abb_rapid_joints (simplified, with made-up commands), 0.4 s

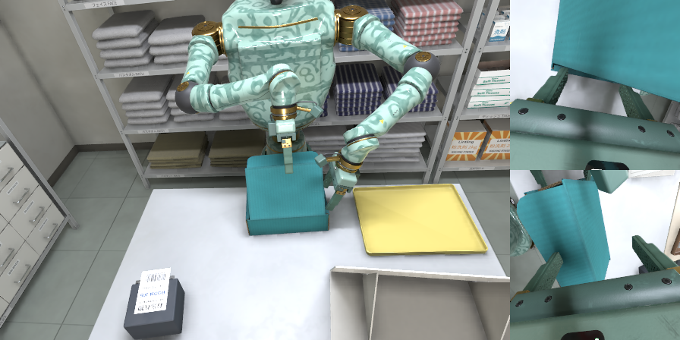R joints 87 9 -73 89 104 -124 25, 529 6 223, 32 1 -95, 95 3 32, 110. L joints 90 33 -101 83 120 -68 -26, 537 117 85, 1 -37 -93, -100 -2 0, 81. Torso joints 337. Base. Camera 1234 9 827, -74 -10 -66, -3 99 -11
T_ROB_R: MoveAbsJ [86.6,8.9,-72.9,89.0,103.7,-123.6,24.6], v10, fine, tool0;
T_ROB_R: g_MoveTo 109.9;
T_ROB_L: MoveAbsJ [89.8,33.3,-101.0,82.5,120.3,-68.1,-26.0], v10, fine, tool0;
T_ROB_L: g_MoveTo 80.6;
Set_torso [337.4];
Set_base [0.0,0.0,0.0];

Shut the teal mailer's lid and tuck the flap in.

T_ROB_R: MoveAbsJ [82.0,10.4,-75.4,93.1,100.9,-121.2,26.5], v150, fine, tool0;
T_ROB_R: g_MoveTo 110.0;
T_ROB_L: MoveAbsJ [88.8,32.4,-101.6,81.6,119.5,-68.0,-26.5], v20, fine, tool0;
T_ROB_L: g_MoveTo 80.3;
Set_base [0.0,-0.1,0.0];
